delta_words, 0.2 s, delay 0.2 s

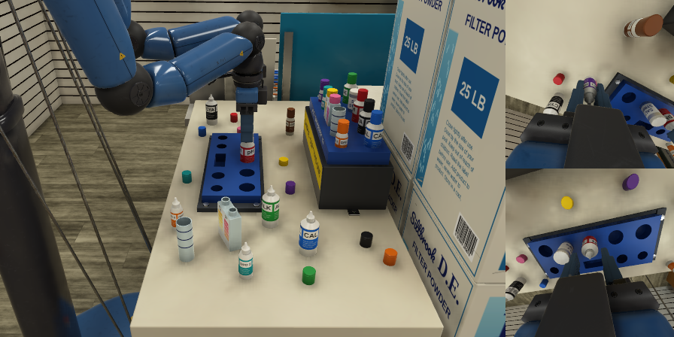R -8 460 975, 0 100 0, -2 0 -100, 43. L -5 479 1214, 1 100 1, 29 1 -96, 23. Base. Camera 566, 1 50 87, 100 -1 0

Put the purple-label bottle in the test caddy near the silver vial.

R left 4 up 22 near 40 cw 9 open 5 L left 59 up 4 near 91 cw 21 tipleft 1 close 23
